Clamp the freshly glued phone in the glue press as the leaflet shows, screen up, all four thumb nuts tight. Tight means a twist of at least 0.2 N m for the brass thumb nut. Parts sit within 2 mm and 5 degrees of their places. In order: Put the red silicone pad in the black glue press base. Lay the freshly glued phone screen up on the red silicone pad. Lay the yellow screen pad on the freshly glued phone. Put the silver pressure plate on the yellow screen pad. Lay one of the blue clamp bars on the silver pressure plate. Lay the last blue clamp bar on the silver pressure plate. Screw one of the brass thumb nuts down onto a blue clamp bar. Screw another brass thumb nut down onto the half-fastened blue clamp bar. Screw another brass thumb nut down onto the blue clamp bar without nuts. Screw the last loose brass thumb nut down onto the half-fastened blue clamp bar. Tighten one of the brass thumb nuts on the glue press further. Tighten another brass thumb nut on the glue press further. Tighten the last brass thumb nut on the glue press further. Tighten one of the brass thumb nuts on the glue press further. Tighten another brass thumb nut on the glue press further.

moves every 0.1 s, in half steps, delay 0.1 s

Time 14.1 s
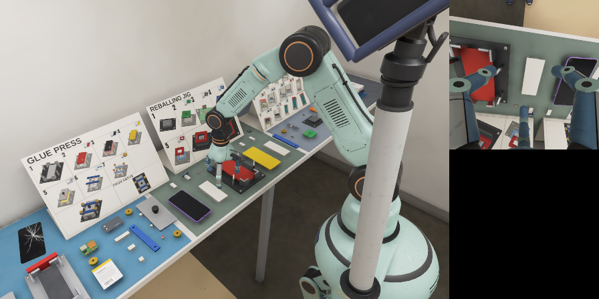C536 R497681457500600501404501473102t500441646i551530646m449529646e551558429

R420506419499604502500
R426518424499596502500
R437530436499582502500
R462540461499552502500
R484542484499524502500
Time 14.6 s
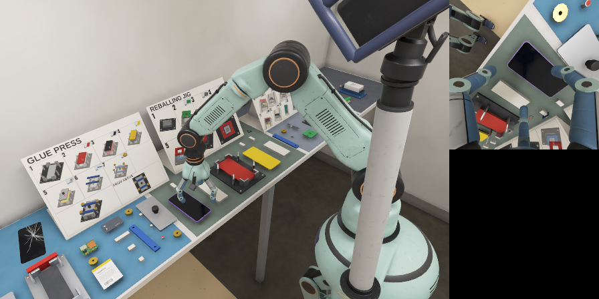C536 R477685436501600501419500558102t500441646i551530646m449529646e539565421

R495526497
hold
hold
hold
hold
hold
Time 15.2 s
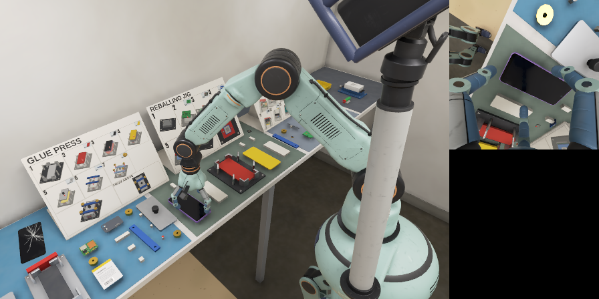C536 R475691434500600500425500567102t500441646i551530646m449529646e535568421

hold
R502516501
R503530502
R503534502
R502532501
R501530498
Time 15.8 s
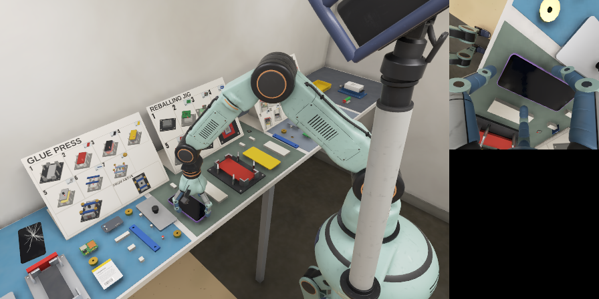C536 R475696435500600500425500567102t500441646i551530646m449529646e533571422

R500524500
R500514500
hold
hold
R500500500t500506500i495497500m505497500
hold
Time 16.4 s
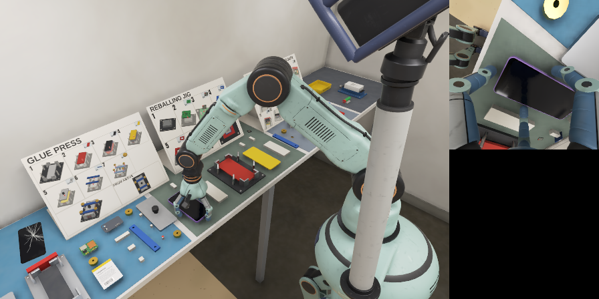C536 R475701434500600500425500567102t500441646i551529646m449529646e531573422

Rm505498500
Ri495497500m505498500
Rm505498500
Rt500501500i500499500m505497500
Rt500503500i501500500m505497500
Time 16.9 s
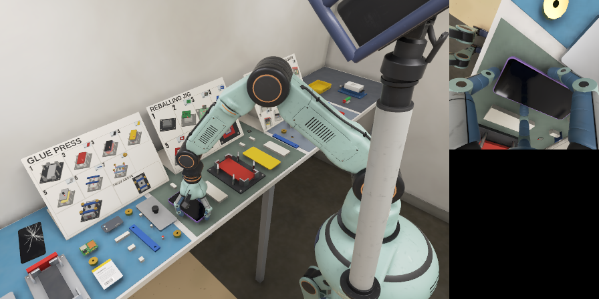C536 R475701434500600500425500567088t500447646i546526646m457525646e531573422

Rt500505500m500500501
Rt500505500
Rt500503500i494497500m506497500
Rt500507499i488494499m512493498
Rt500511499i484491498m516491497
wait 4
R500478500
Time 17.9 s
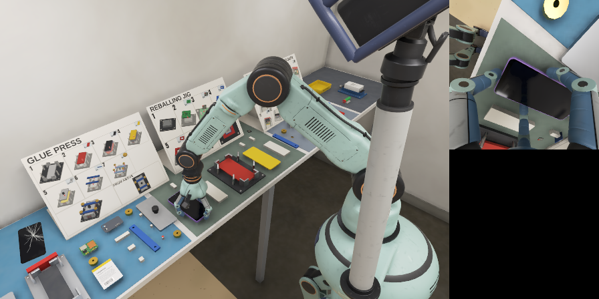C536 R475701434500600500425500567082t500451646i544524646m458523647e531573422

R500454500
R504430505
R512418514
R538432539500502500500
R563458566500504500500
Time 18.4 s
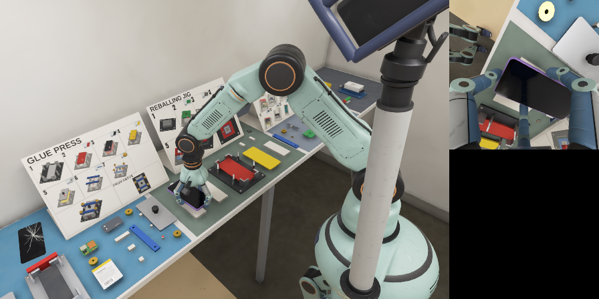C536 R477685437500600500425500567082t500451647i544524646m458523647e538566421

R577482581500504500500
R581494583501504498500
R581498583501504498500
R581500583500504500500
R581500583500504500500
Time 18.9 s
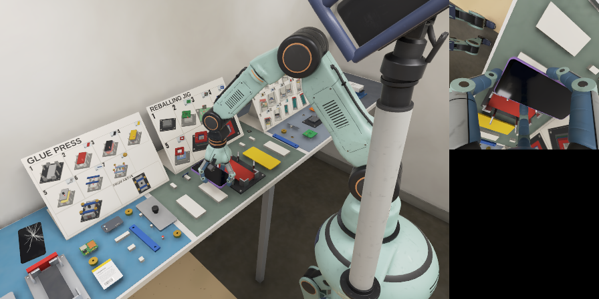C536 R498682459500600500428500569082t500451647i544524646m458523647e550558429

R579500582501504498500
R574504576
R563512566503502500500
R542524544503502500500
R523528523501502498500
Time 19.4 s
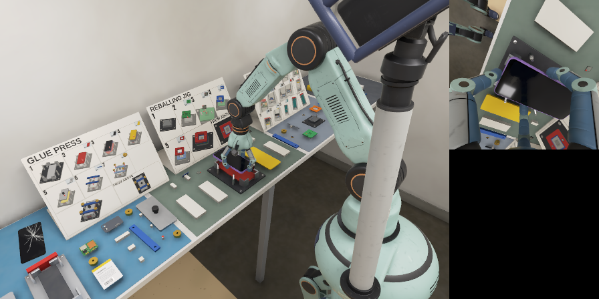C536 R517684479500600500430500571082t500451647i544524646m458523647e559557438

R509520509
hold
hold
hold
R500498500502500501500
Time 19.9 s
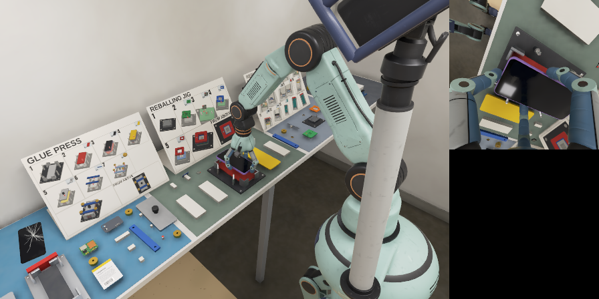C536 R519687481501600500430501572082t500451647i544524646m458523647e558559441

hold
hold
R500508497496500502500
R500516497493500503500
R501522498
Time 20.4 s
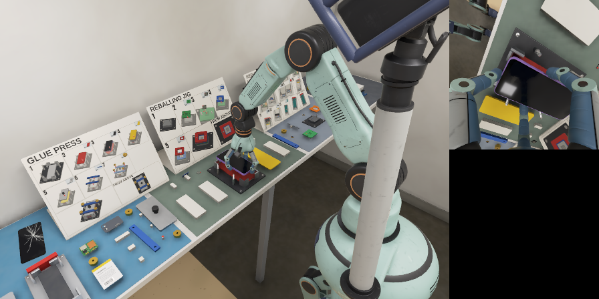C536 R519689481499600498430501572082t500451647i544524646m458523647e558560441

R501524498497500500500
R500520497
R500514500
R498508503
R497504505502500501500
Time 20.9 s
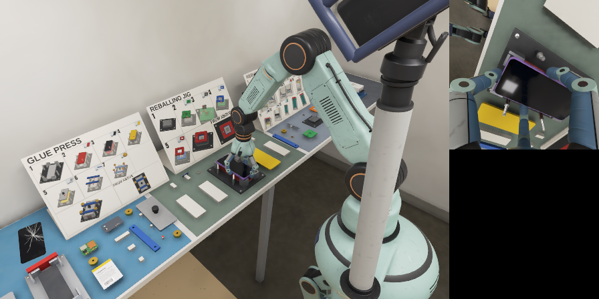C536 R519694481499600496430502572082t500451647i544524646m458523647e556563444

R499504504503500500500
R502506504504500498500
R503512500504500498500
R499516494504500498500
R498516496504500498500
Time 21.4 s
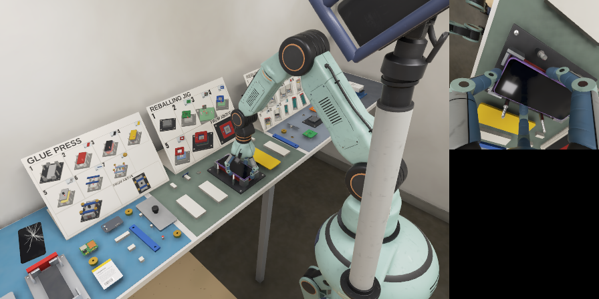C536 R519696481500600499430501572082t500451647i544524646m458523646e555564445

R500512497
R498506499
R498502499
hold
hold
Rt500505499i494496499m508496499
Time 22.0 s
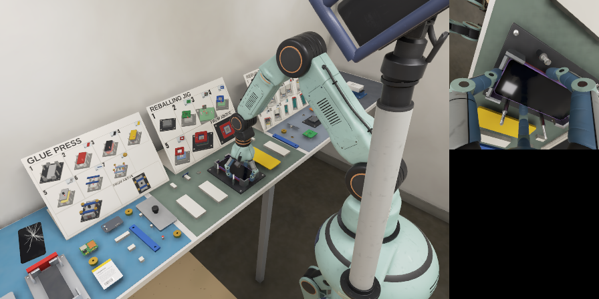C536 R519698481501600500430500572083t500451646i544524646m457523647e554565445

Rt500499500i500500501m501500500
Rt500498500i502501500m498501500
Rt500496500i504502500m497502500
Rt500491500i508505500m493505500
Ri506504500m493506500
Rt500495500i503503500m495504500
Rt500499500m499501500
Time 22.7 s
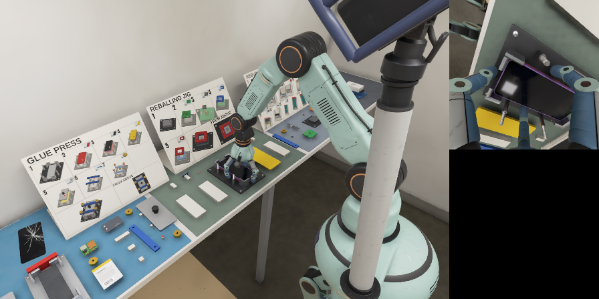C536 R519698481500600500430500572101t500442647i551528647m449529647e554565445

hold
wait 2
R500478500
R502452501i501500500
R510428507
R522422518
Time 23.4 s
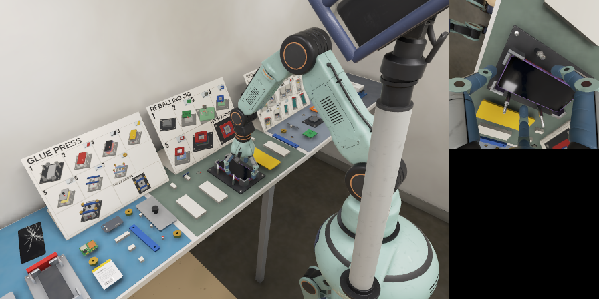C536 R519691481500600500430500572101t500441647i551529647m449529647e556562443

R550448540
R575480560
R587496571
R587502571
R578518560500500500500
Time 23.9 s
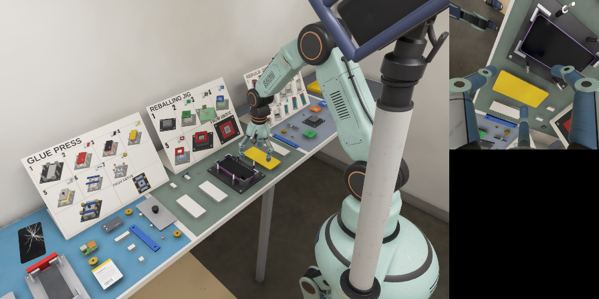C536 R537682495500600500430500572102t500441647i551529647m449529647e567556444

R563536546
R538544529
R514540512
R503522502
R500508500
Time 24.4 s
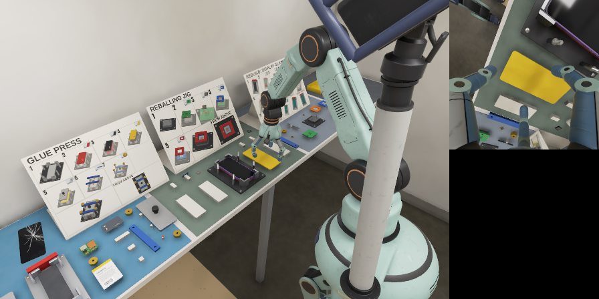C536 R548691504500600500430500572102t500441647i551529647m449529647e570562453

hold
hold
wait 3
R498514499
R500528497500502500500
R501532498
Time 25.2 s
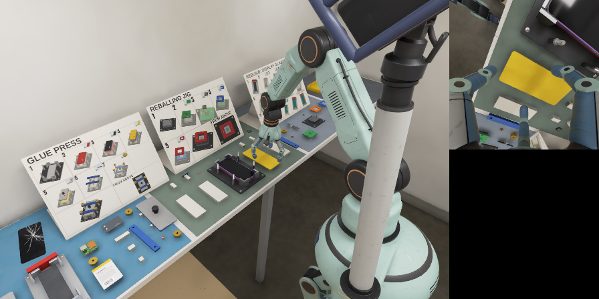C536 R548692504500600500430500572102t500441647i551529647m449529647e569563454

R500530500
R500528500
R500526500
R500514500
hold
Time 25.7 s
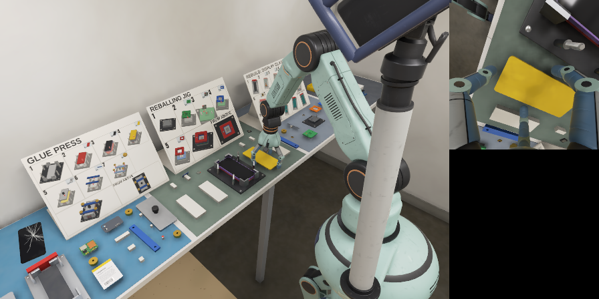C536 R548700504500600500431500572102t500441647i551529647m449529647e567567458

hold
Rt500505500i496498500m504498500
hold
Ri495498500m504498500
Rt500502500i495498500m504498500
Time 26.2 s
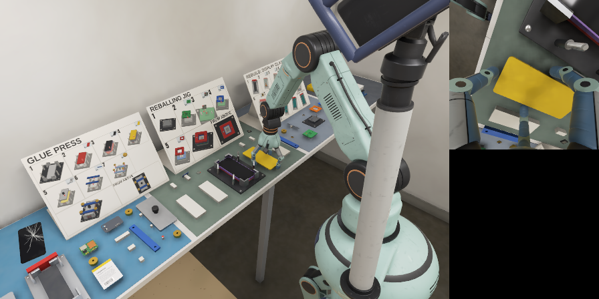C536 R548701504500600500431500572094t500446647i548527647m452527647e567568458

Ri496498500m504498500
Rt500497500i496497500m504498500
Ri496497500m504498500
Rt500501500i499499500m501499500
Rt500506500i494497500m506497500
Rt500510500i490495499m511494499
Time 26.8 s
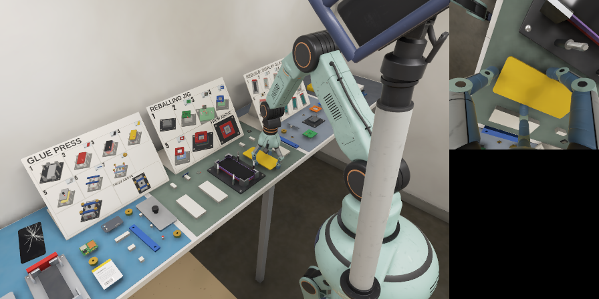C536 R548701504500600500431500572089t500444647i544525647m456525647e567568458

Rt500510499i486493498m514493498
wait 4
Rm513494498
hold
hold
R500480500
R498458499
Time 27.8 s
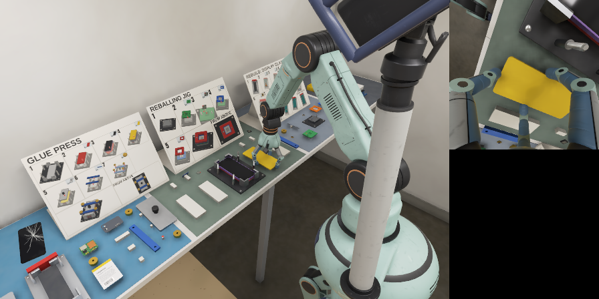C536 R548701504500600500431500572084t500449646i543524646m457524647e567568458

R497432498
R490420490
R460434470
R431456449
R414480438i486495498m514494498
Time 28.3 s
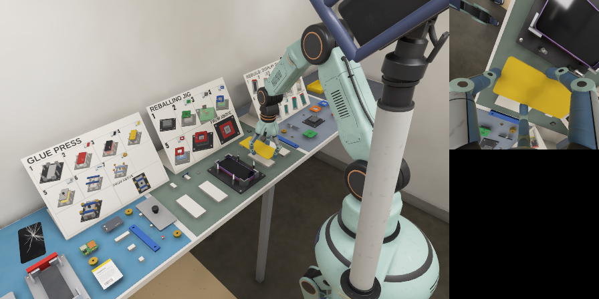C536 R542683499500600500431500572084t500449646i543524646m457524647e570558449

R412494434
R419506438
R429514445499502502500
R454524465
R477528484
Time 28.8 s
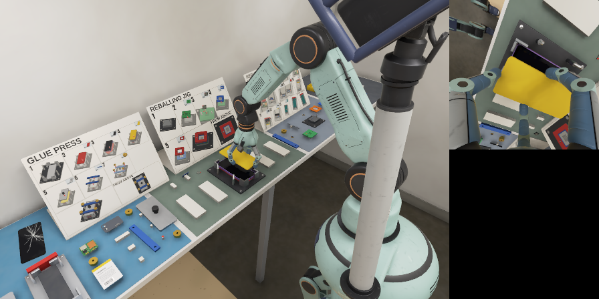C536 R521684483500600500432500573083t500449646i543524646m457524647e561557440

R492520494
hold
hold
R500500500
Rm514495498
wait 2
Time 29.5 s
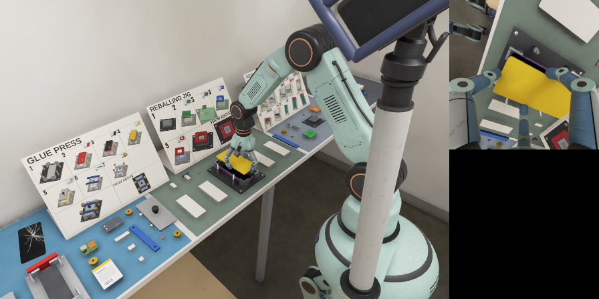C536 R519687482500600500432500573083t500449646i543524646m457524647e558559441

R501510498496500502500
R501520498493500503500
R500524500
R500524500497500500500
R501520498
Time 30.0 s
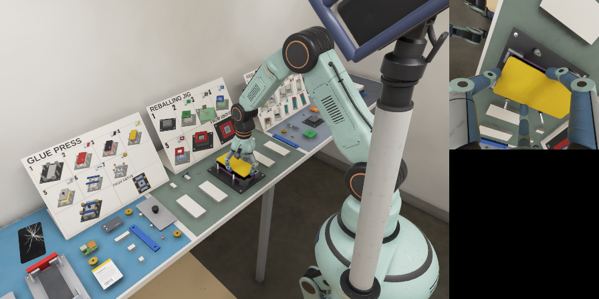C536 R519691481499600497432501573083t500449646i543524646m457524647e557561443

R501514498
R497510500502500501500
R495506504
R499504504503500500500
R504506505504500498500
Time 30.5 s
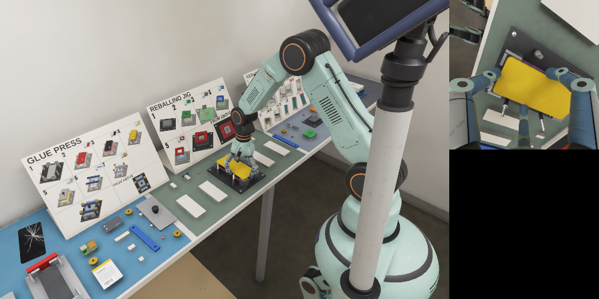C536 R519694482498600497432501573084t500449646i543523646m457524647e556564445

R502508501504500498500i485496498m514496498
R500510497504500498500
R500508497
hold
hold
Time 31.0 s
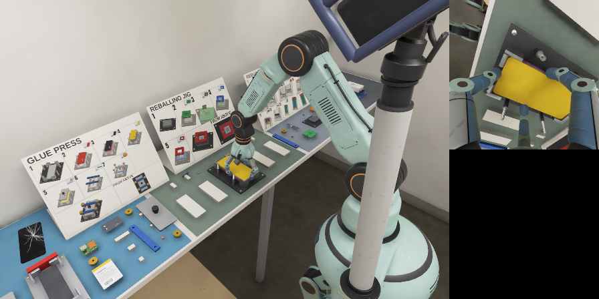C536 R519696482500600500432500573084t500449646i543524646m457525646e555564445

Rt500505500i489497499m511496499
Rt500502500i496499500m504499500
Rt500499500i501500500m499501500
Rt500497500i503501500m497502500
Rt500495500i504502500m496502500
Rt500492500i507505500m493504500
Rt500495500i505504500m495503500
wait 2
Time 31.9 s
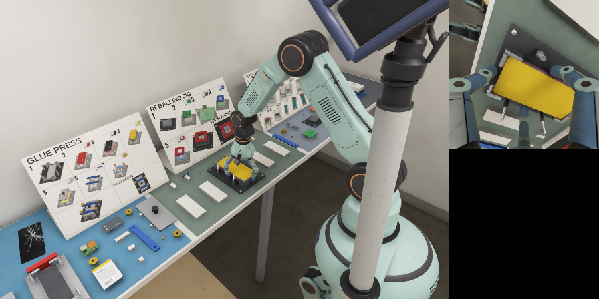C536 R519696482500600500432500573101t500441646i551529646m450529646e555564445

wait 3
R500476500
R497450498t500508500i494497500m505497500
R479434488500504500500t500515500i489494500m511494500
R456434476500508500500t500513500i489494500m511494500
R427458458500512500500t500507500i489494496m511494497
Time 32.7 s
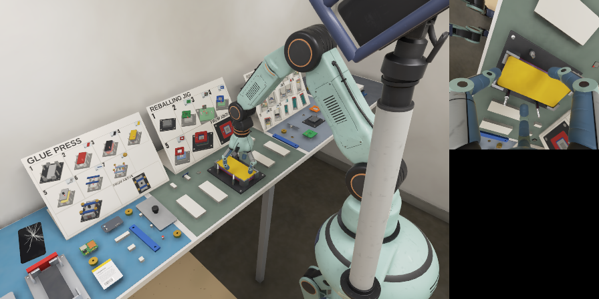C536 R516685480499600500433500574084t500452646i544525646m456525646e558559441

R403486447500516500500t500509493i490494491m510494491
R393500440498520499500t500511489i488493487m512493487
R395502441500520500500t500511488i490494490m510494490
R398502440500518500500t500509494i500500501m500500501
R396502439499518502500t500500501i499499501m501499501
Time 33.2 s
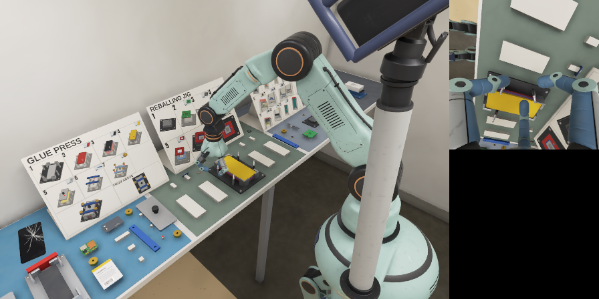C536 R490682465500600501446500584048t500467635i527516634m473516634e548562433

R393500440499520502500t500495504i498499498m502499498
R393500440499520502500t500500498i498499496m502499496
R393502440500518503500t500504495i498499497m502499497
R393502440500518503500t500506496i498499499m502499499
R398502440499518502500
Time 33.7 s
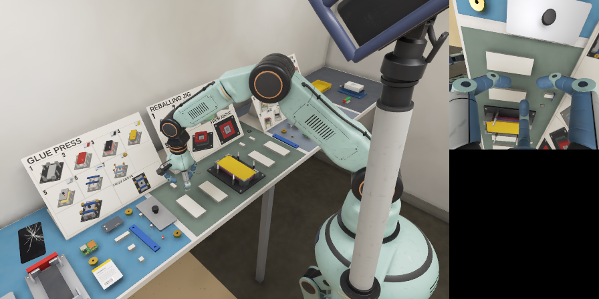C536 R461682448500600500462500593045t500470633i526515633m474515633e533573426

R403508444500518500500
R417534454500516500500
R439556465499512502500t500501500
R467558481
R489548495
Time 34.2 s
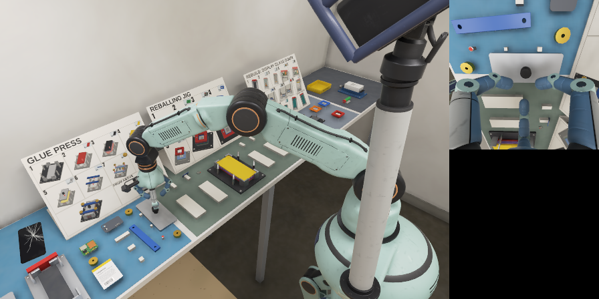C536 R440690435501600500476501597040t500472633i524514633m476514633e518593420

R500528500500500503500
hold
hold
hold
hold
hold
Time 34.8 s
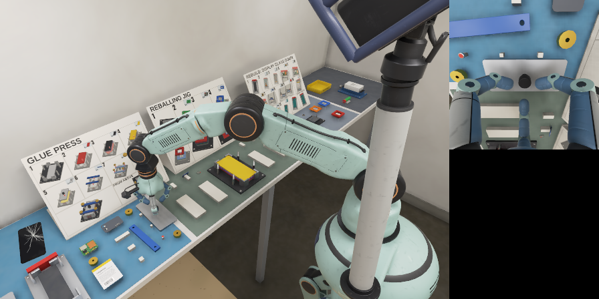C536 R439695434500600500476500597040t500472633i524514633m476514633e517597420

hold
R497514500
R496528499
R496534499
R497528500
R500518500
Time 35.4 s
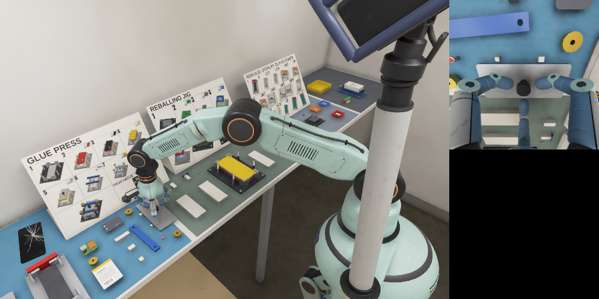C536 R438700434500600500476500597040t500472633i524514633m476514633e515600420

hold
hold
Rt500505500i496498500m505497500
hold
Ri496497500
Rt500503500i496497500m505497500
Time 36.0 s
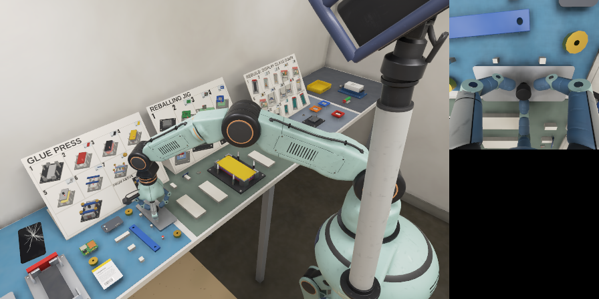C536 R438702434500600500476500597032t500477633i521512633m479512633e515602420

Rt500503500i496497500m505497500
Ri496498500m505497500
Rt500504500i495498500m505497500
Rt500504500i496498500m500500499
Rt500499499i498499500
Rt500502497i495497496m506496495
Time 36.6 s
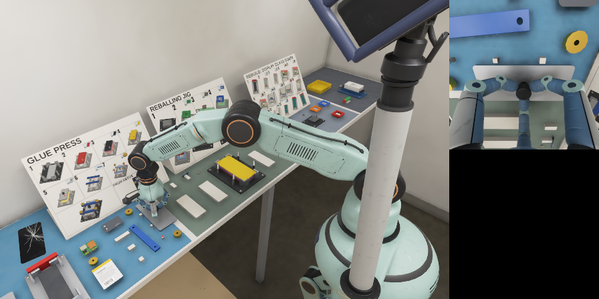C536 R438702434500600500476500597021t500481634i516509633m484509633e515602420

Rt500506495i492495493m511493493
Ri491495494m511493494
Rm510495495
Rm509495495
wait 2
R500478500
R502452501
